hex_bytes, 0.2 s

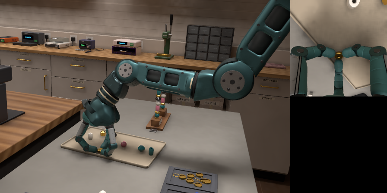R -101 384 759, 0 100 0, 99 0 16, 18, tips 0 -17 136, 15 9 136, -15 9 136. Camera 1265, 2 27 96, 100 -6 0

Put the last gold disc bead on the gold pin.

800800800800800800EE480082D8007D77E87FF8167F3800
